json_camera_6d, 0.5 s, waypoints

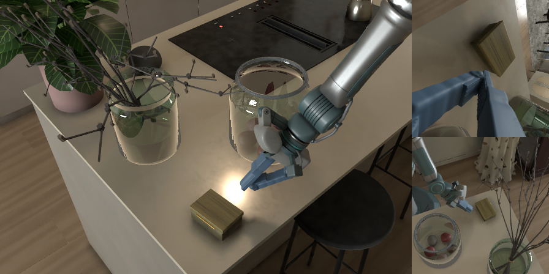R 97 109 945, -56 67 49, -83 -51 -24, 0. Camera 792, -4 -74 -67
{"arm": {"position": [0.097, 0.109, 0.945], "rotation": [-0.087, 0.542, -0.836, -0.825, -0.510, -0.244], "gripper": 0.000}}

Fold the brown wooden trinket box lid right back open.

{"arm": {"position": [0.089, 0.129, 0.957], "rotation": [-0.086, 0.542, -0.836, -0.825, -0.509, -0.245], "gripper": 0.000}}
